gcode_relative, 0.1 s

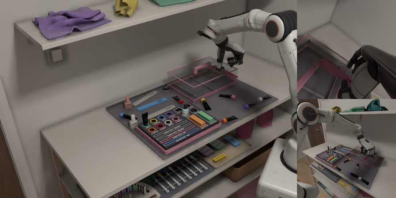R 528 -460 122, 1 0 -100, -42 -91 -1, 26, tips 24 35 155, 23 101 157, 9 62 105, -14 57 93, -31 56 83. Base. Camera 50 1098 931, 45 -72 -52, -86 -51 -5

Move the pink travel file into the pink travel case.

G91 G1 X0.0 Y0.0 Z8.8 A0.0 B0.0 C0.0 S24.7
